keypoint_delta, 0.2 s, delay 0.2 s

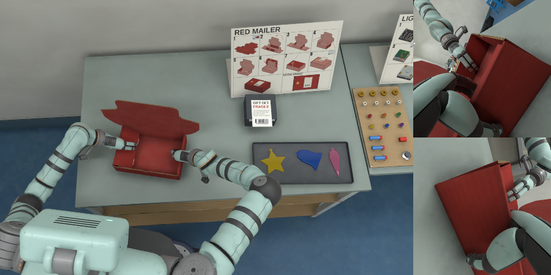R -87 1374 462, -2 88 47, -99 -8 10, 18, tips 13 24 104, 18 55 105, 4 54 105. L -306 1353 488, 22 94 28, -96 17 20, 49, tips 13 -12 104, 18 -74 105, 3 -72 105. Base. Camera 1395, 1 93 36, 100 -1 0

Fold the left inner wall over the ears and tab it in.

R500504500501499501501499501t500500500i500500500m500500500 L510520488488478538461498547t500491499i500509501m501504499 B500500500
